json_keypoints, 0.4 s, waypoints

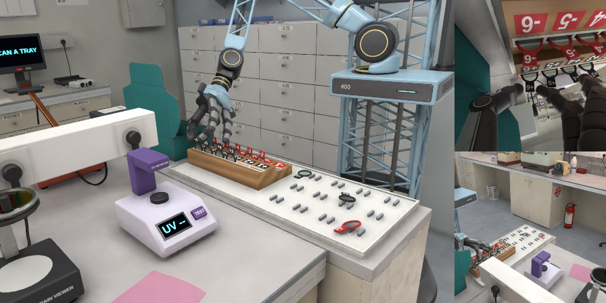R 705 -287 99, 75 12 -65, 7 96 26, 24, tips 0 -25 175, 30 100 173, 0 22 178, -30 101 173. Camera 1427 468 430, -70 -62 -35, -65 76 -5
{"arm": {"points": [615.5, -301.3, 177.4, 703.8, -308.1, 93.5, 706.9, -265.8, 104.8], "thumb": [0.0, -25.4, 175.4], "index": [30.3, 100.2, 173.2], "middle": [0.0, 21.7, 177.7], "ring": [-30.3, 100.8, 173.3]}}

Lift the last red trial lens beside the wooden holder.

{"arm": {"points": [611.4, -296.4, 202.4, 699.2, -302.2, 117.9, 702.3, -260.3, 129.5], "thumb": [0.0, -24.2, 175.4], "index": [30.3, 123.5, 158.3], "middle": [0.0, 22.1, 177.5], "ring": [-30.3, 123.6, 158.2]}}
